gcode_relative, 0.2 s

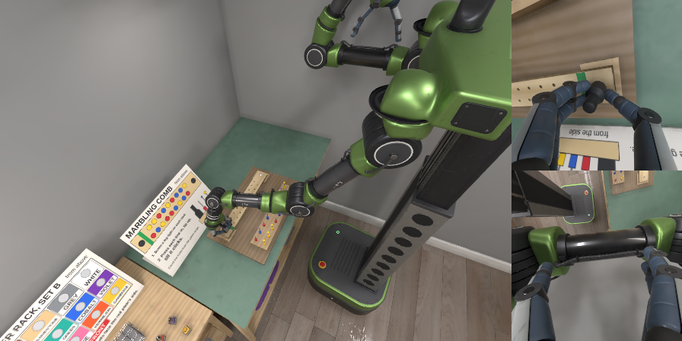R 260 -218 1526, 0 0 -100, 100 0 0, 126, tips 0 -75 146, 12 74 147, -12 74 147. L 584 446 857, -6 -22 -97, 18 96 -22, 19, tips 0 18 145, 12 -17 146, -12 -17 146. Base. Camera 77 759 1898, 42 -50 -76, -83 -55 -9

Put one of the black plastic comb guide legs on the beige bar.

T2 G91 G1 X0.7 Y0.0 Z0.0 A0.2 B0.2 C-18.6 S3.6
